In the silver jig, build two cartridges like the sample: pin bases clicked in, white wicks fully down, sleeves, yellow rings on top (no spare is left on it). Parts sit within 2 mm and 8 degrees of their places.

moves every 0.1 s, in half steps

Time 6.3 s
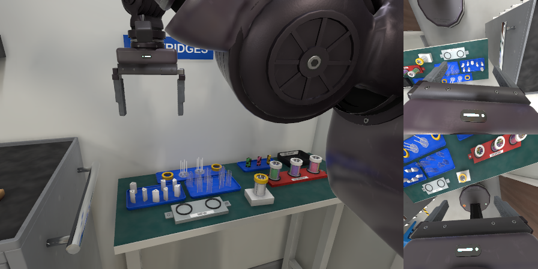C520 R559534396500600500600500508110e617434344 L475532365500600500400500491110e463448291

R503498499 L503498497
R503496497 L503494497
R503488497e497490503 L503486499e501488504
R503476497e497478503 L503476499e498474506
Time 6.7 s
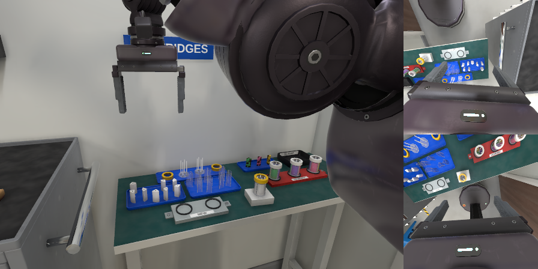C520 R559532396500600500600500508110e617433344 L475529365500600500400500491110e463447291

R503464499e496466505 L501464496e498464506
R503456499e497460503 L501456496e501458504
R501446498e498458499 L503446499e503454503
R503448497e498460499 L503448497e503454503
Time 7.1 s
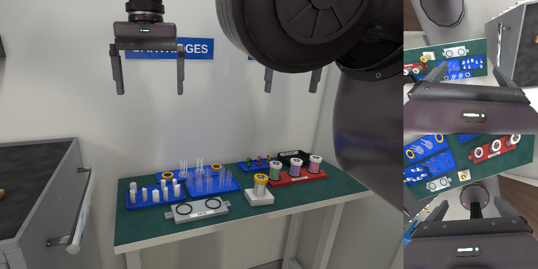C520 R559521396500600500600500508110e617424344 L475519365500600500400500491110e463439291

R503456497e497460501 L503456497e501458504
R503460497e495462503 L503460497e500458506
R503460499e495462503 L503458499e501458504
R503458499e497462503 L503458499e501458504
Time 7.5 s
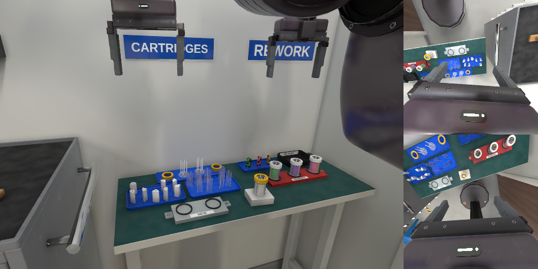C520 R559512396500600500600500508110e617415343 L475510365500600500400500491110e464429291

R503458497e497462503 L503458497e501460504
R503460497e497462503 L503460497e498460506
R503460497e496462505 L503460497e498460506
R503458499e497462503 L503458497e501458504
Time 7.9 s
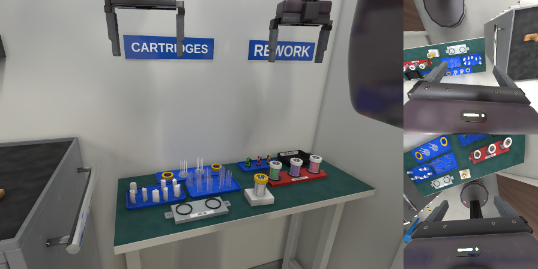C520 R559503396500600500600500508110e617406343 L475501365500600500400500491110e463420291

R503460499e495462503 L503458499e501460504
R503460497e495464503 L503460499e500460506
R503462497e497464503 L503460497e498460506
R503460497e497462503 L501458496e499460504
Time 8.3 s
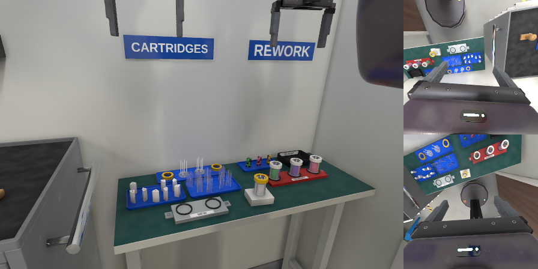C520 R559495396500600500600500508110e617397343 L475492365500600500400500491110e464411291

R503460497e496462505 L503460497e498460506
R503468499e495464509 L503468497e496462507
R503482499e493478508 L503482497e498474508
hold
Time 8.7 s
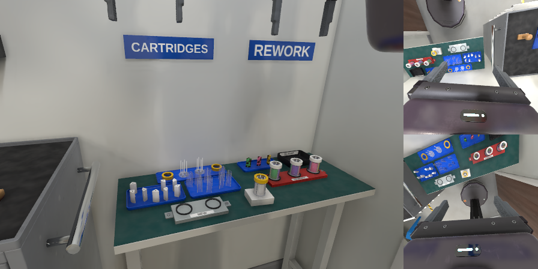C520 R559489396500600500600500508110e617389344 L475487365500600500400500491110e463404291

L503498499
L503496499
hold
hold
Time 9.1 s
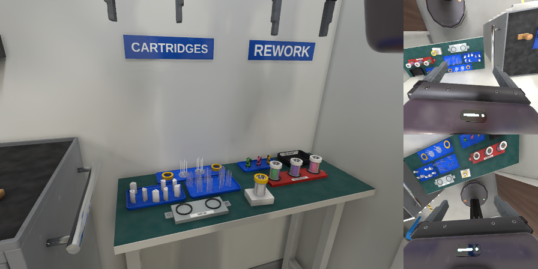C520 R559489396500600500600500508110e617389344 L475487365500600500400500491110e463404291

B501499500
B507495500
B518489500
B529482500
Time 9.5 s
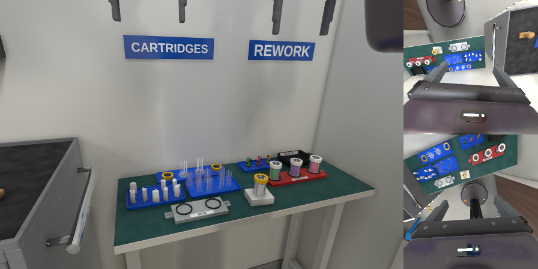C520 R561488399500600501600499509110e619389348 L477487369501600501400501491110e465403295

R509502511 B537478499
B539476499
B536478499
B528482500
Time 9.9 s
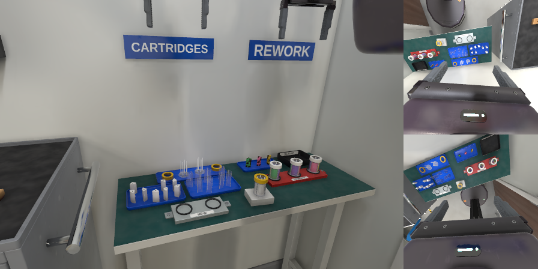C520 R572490421500600499600500508110e628390365 L488487390500600499400500492110e474403313

B518489500
hold
hold
hold
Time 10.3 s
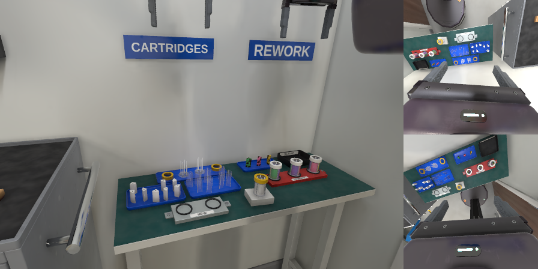C520 R572489420500600500600500508110e631389369 L488486390500600500400500492110e476404315

hold
hold
hold
hold
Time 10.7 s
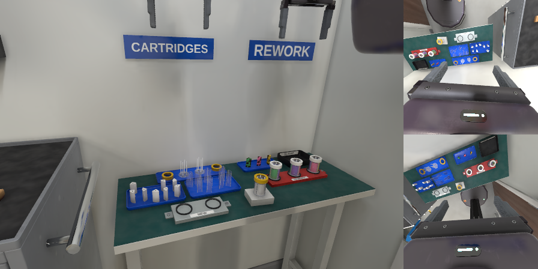C520 R572489422500600500600500508110e630390370 L488487392500600500400500492110e476403317

hold
hold
R499496489
hold
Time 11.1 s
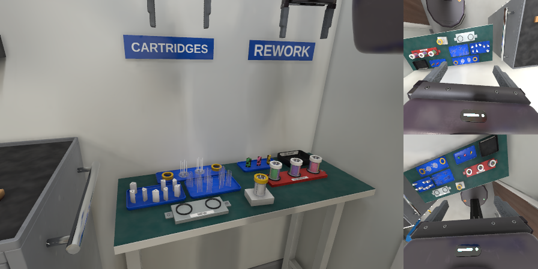C520 R572489421500600500600500508110e630389369 L488487390500600500400500492110e476404316

L501500504
L497506510503500497500
R506500502 L490510512508500494500
L481516513511498493500
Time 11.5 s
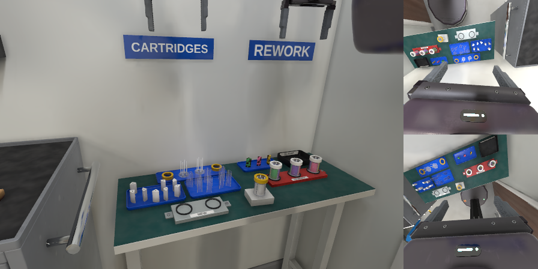C520 R572489422500600500600500508110e630389370 L486489393503600504400504492110e474406316

L472524516513498492500
L468534521516498488500
L466544527519498487500e461562492
L467558532519498487500e459572496
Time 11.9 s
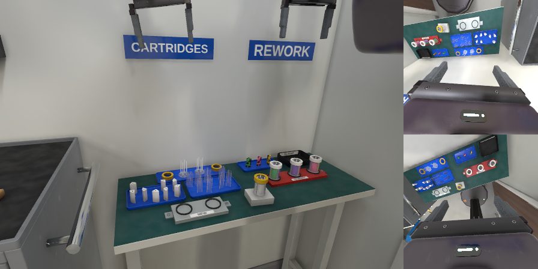C520 R572489421500600500600500508110e630389369 L478498399513598516401514491110e467416313

L470570535518498489500e462576501
L478582537518500491500e463584505
L488594538517500493500e467590513
L500604540514502494500e472590523
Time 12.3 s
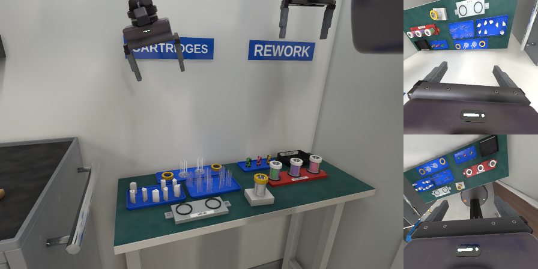C520 R572489422500600500600500508110e630389370 L473518408520594528403523493110e459434314

L513612540514506496500e479594533
L527618540511508499500e482596538
L542618540508510502500
L553612538506514506500
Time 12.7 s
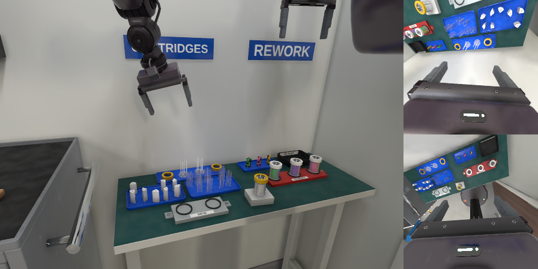C520 R572489421500600500600500508110e630389369 L479544417523592533403524502110e456454322

L561606534505516510500e505574556
L566598531505518512500e511560564
L566584531504520514500e515550566
L560576521502520515500e519546560
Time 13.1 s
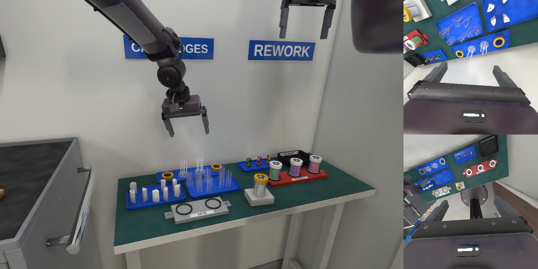C520 R572489422500600500600500508110e630389369 L493566425519593532403515517110e458468336

L553562519503520516500e521538555
L546550514503518516500e520528550
L538538514504516514500e518520543
L530526511503512511500e516516536
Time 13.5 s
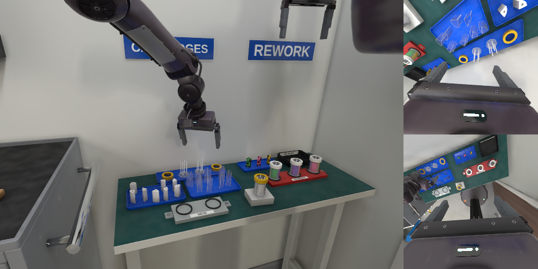C520 R572489422500600500600500508110e630389369 L502576429514594532405503530110e462475346

L521518507501508509500e513512527
L512510502501506504500
hold
hold
hold
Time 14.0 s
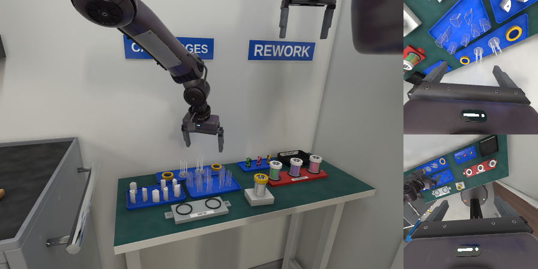C520 R572489421500600500600500508110e630389369 L504579430512594532406501534110e464476350

hold
L504496499
L507496498
hold
hold
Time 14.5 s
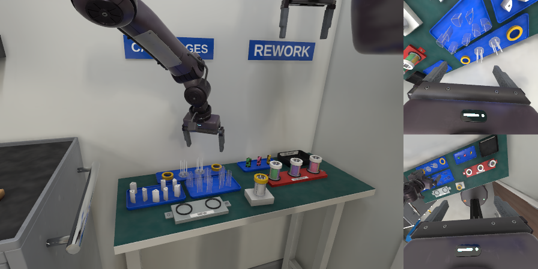C520 R572489422500600500600500508110e630389369 L505578430512594532406501534110e464476350

L495512515501500503460
L490528532501500503460
L489536543500500500460
L486534544
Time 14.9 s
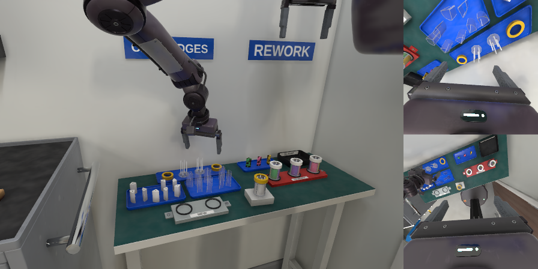C520 R572489421500600500600500508110e630389369 L503584436512594532406500534109e467480355

L490526532
L494514519501500503460
L498504506501500503460
L500498500500500500464
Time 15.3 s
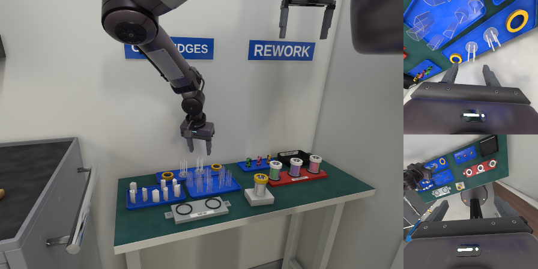C520 R572489422500600500600500508110e630389369 L501588442511594532406499534051e470483358

L503498499500500500500
L503498499
hold
hold
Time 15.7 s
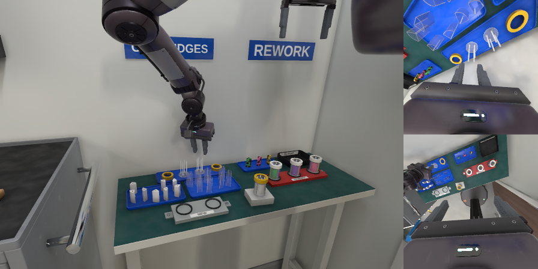C520 R572489422500600500600500508110e630389369 L501588441511594532406500534029e470483359

hold
hold
hold
L502514501
L501530503
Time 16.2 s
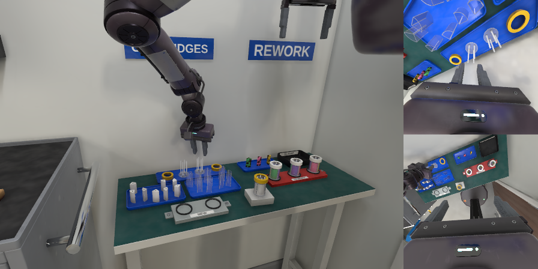C520 R572489421500600500600500508110e630389369 L501591442511594532406500534029e471484359

L501542503
L502548501
L503544497
L501536496
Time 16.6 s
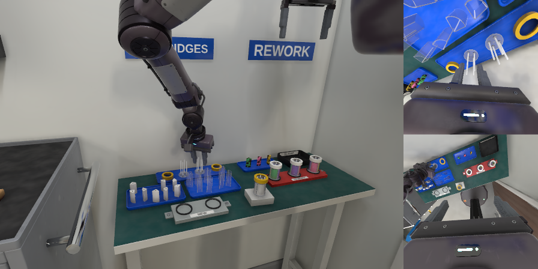C520 R572489422500600500600500508110e630389369 L501601442511594532406500534029e475489362

L501524496e517510514
L501512498
L503504499
hold
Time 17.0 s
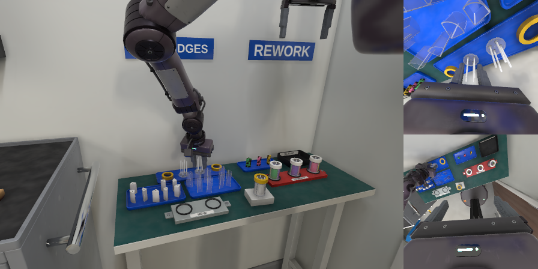C520 R572489421500600500600500508110e630389369 L501604442511594532406500534029e477490363

hold
L501496498500500500494
hold
hold
L503498499500500500494
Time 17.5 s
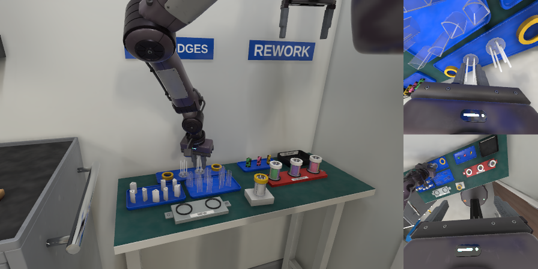C520 R572489421500600500600500508110e630389369 L500604442511594532406500534023e477490363

hold
L503498499502500501494
hold
hold
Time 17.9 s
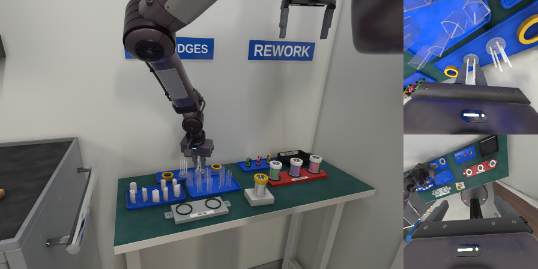C520 R572489422500600500600500508110e630389369 L501604442511594533406499534018e477490363

hold
hold
L501480498
L501458496
L505432489
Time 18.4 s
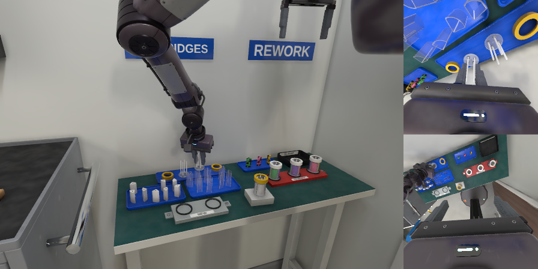C520 R572489422500600500600500508110e630389369 L501598442511594533406499534018e475488361

L508420473498498499500
L512432447498482499500
L518456424500468500500
L520478410502464501500e471480451
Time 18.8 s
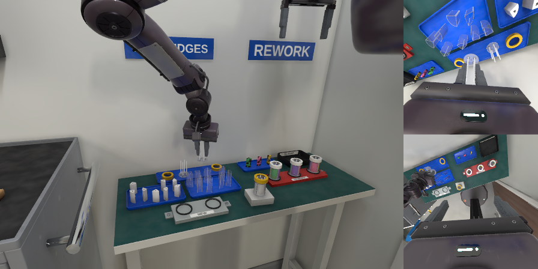C520 R572489421500600500600500508110e630389369 L503585429505594534402499518018e466481351

L521494406500464500500
L522502402500466500500
L522502404500466500500
L520502403500464500500
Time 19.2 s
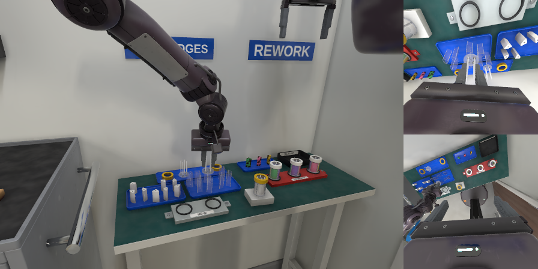C520 R572489422500600500600500508110e630389369 L508585408496594534400499491018e462478341

L519506405500466500500
L517524417500470500500
L514542435500476500500
L513548460500488500500e509522505
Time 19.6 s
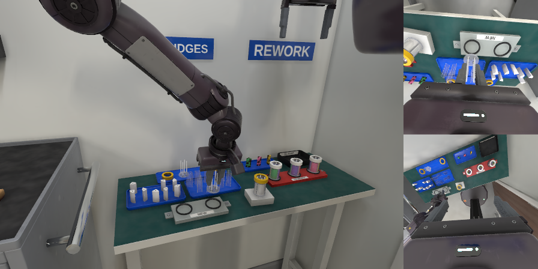C520 R572489421500600500600500508110e630389369 L511592391489594533405499470018e461480336

L506546481500496500500e510520514
L502534494e510518509
L501520498
hold
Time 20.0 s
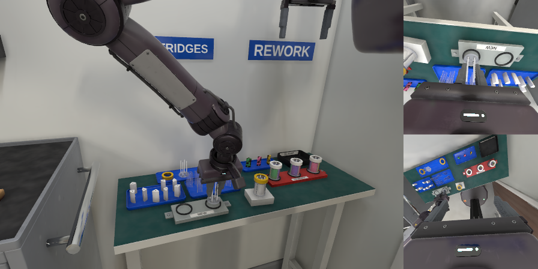C520 R572489422500600500600500508110e630389370 L511599391489594533405499469018e463484338

L503500497
hold
hold
hold
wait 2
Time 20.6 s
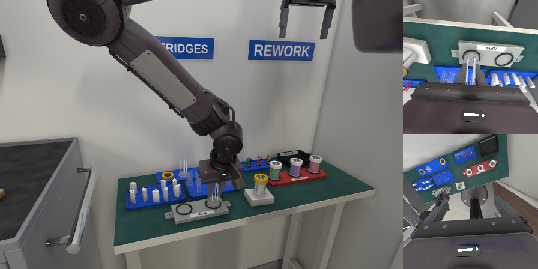C520 R572489422500600500600500508110e630389370 L511599391489594533405499469018e463484338

L501498498
hold
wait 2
L500506500
L499514502
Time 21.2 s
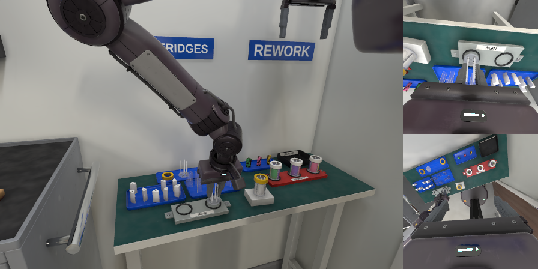C520 R572489421500600500600500508110e630389370 L511599391489594533405499469018e463484338

L500514500
L501510498
L501510498
L500512500
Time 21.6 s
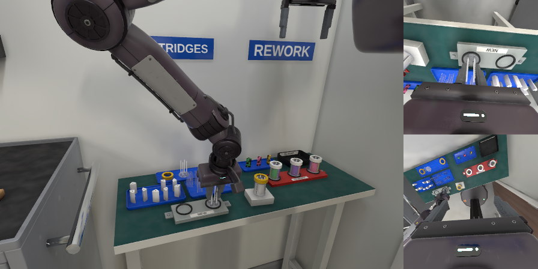C520 R572489421500600500600500508110e630389370 L511602391489594533405500469018e464485339

L500516500
L499520502
L499524502
L497526501
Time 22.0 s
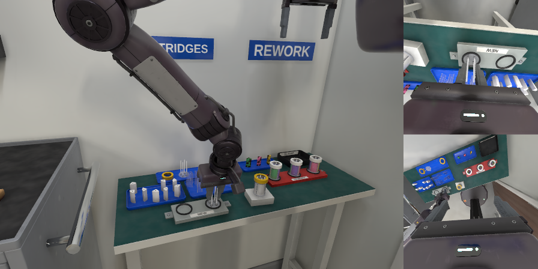C520 R572489421500600500600500508110e630389370 L511602391489594533405499469018e465486339

hold
hold
L498518499
L500512500
L501508498
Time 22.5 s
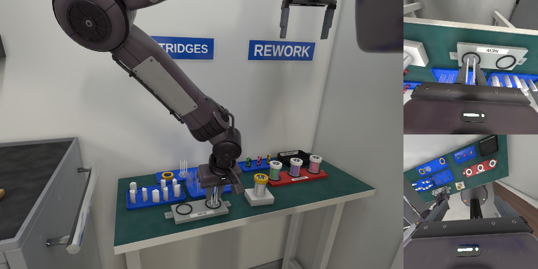C520 R572489421500600500600500508110e629390370 L511602391489594533405500469018e464486339

L501504498
hold
hold
L503498499500500500500
